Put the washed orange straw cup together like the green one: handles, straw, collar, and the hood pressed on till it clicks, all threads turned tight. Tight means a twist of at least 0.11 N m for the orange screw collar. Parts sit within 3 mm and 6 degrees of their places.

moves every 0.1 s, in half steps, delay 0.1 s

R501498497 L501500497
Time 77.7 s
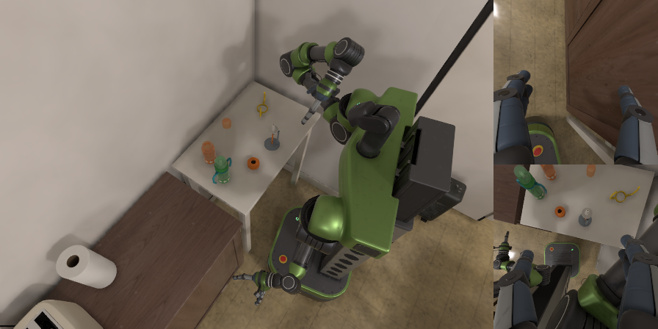C560 R553717434463592511529501596126t500425646i512574647m488574647e547722500 L491864293439577481432462562126t500575645i512426647m488426647e576806366

R501496497 L502498499
R501492497e499494498 L502492499e500492500
R502484496e500484500 L502484499e500484500
R502474496e500474500 L501474497e502474499
R502464496e500464500 L501466497e502464499
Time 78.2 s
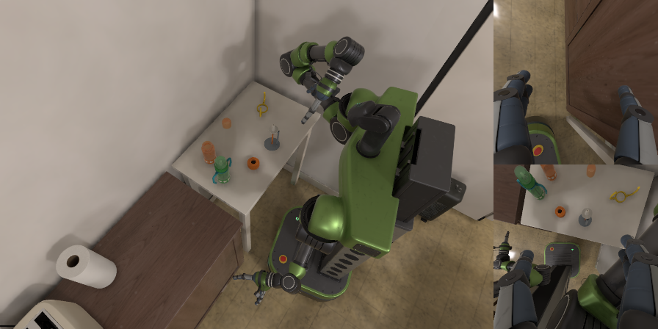C560 R553716434463592511529501596126t500425646i512574647m488574647e547722500 L492863293440577481432462562126t500575645i512426647m488426647e576805366

R501454497e497456499 L501456497e502454499
R501444497e497446499 L500446500e502446499
R501436497e499438498 L500436500e503442501
R502430496e499432498 L500430500e501442502
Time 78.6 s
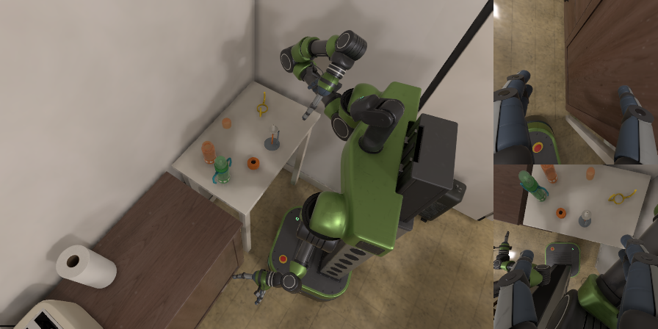C560 R553710434463592511529501596126t500425646i512574647m488574647e547715500 L492857292440577481431462562126t500575645i512426647m488426647e576798366

R502434496e499436498 L501434497e501444502
R502438496e499440498 L501440497e500444500
R501442497e499444498 L501446497e500444500
R501442497e497444499 L501444497e500442500
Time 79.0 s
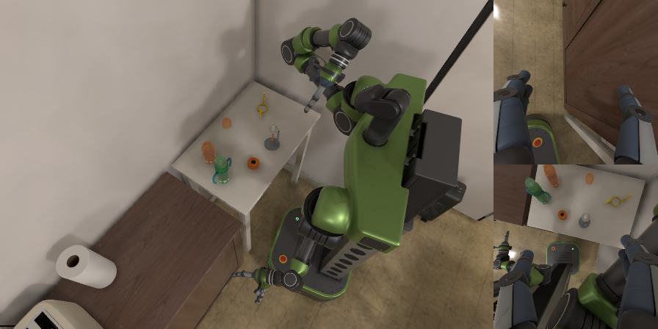C560 R553699434463592511529501596126t500425646i512574647m488574647e547705500 L491846293440577481432462562126t500575645i512426647m488426647e577790366

R501442497e497444499 L502444499e500442500
R502440496e499442498 L502442499e500442500
R502442496e500444500 L502444499e500442500
R502440496e500442500 L501442497e502442499
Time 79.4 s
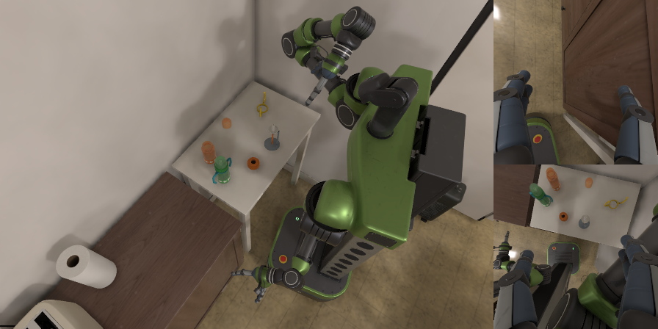C560 R553690434463592511529501596126t500425646i512574647m488574647e547696500 L492838293440577481432462562126t500575645i512426647m488426647e576781366

R501442497e499444498 L501442497e502442499
R501444497e497446499 L501444497e502442499
R501442497e497444499 L501442497e502442499
R502442496e499442498 L502442499e500442500
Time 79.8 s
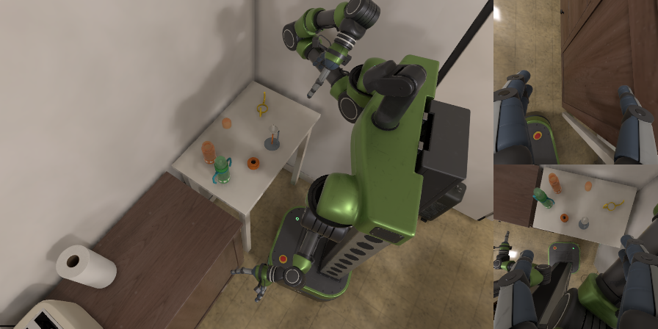C560 R553681434463592511529501596126t500425646i512574647m488574647e547687500 L492829293440577481431462562126t500575645i512426647m488426647e576772366

R502442496e499442498 L502442499e500442500
R502440496e499440498 L502440499e500442500
R502440496e499442498 L501442497e502442499
R501442497e497444499 L501444497e502442499
